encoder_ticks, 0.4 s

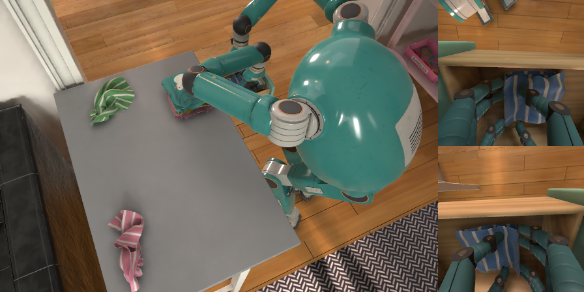R joints 108 65 -91 115 -95 64 18, 447 -135 614, -7 11 -99, -56 -83 -5, 23, tips 0 -20 145, 12 20 146, -12 19 146. L joints 114 23 -90 109 68 -80 -10, 367 -84 613, 12 -3 -99, 56 83 5, 23, tips 0 20 145, 12 -20 147, -12 -19 146. Torso joints 274. Base. Camera 6 772 1740, 25 -43 -87, -85 -53 2
3280,2789,1011,3354,969,2779,2256,23,0,-20,145,12,20,146,-12,19,146,3340,2313,1025,3288,2822,1134,1930,23,0,20,145,12,-20,147,-12,-19,146,274,0,0,2048

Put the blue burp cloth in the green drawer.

3344,2798,1037,3367,1045,2856,2259,22,0,-20,145,12,20,146,-12,19,146,3376,2352,1088,3332,2888,1114,1922,23,0,21,145,12,-20,146,-12,-19,147,274,0,0,2048
